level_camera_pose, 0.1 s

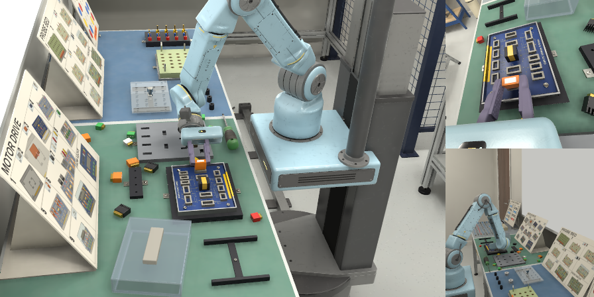R -42 801 1180, 14 46 -87, -99 1 -16, 27. Base. Camera 852, 2 54 84, 100 -4 0
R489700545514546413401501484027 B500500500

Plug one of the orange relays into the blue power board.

R489703545514547413401500484000
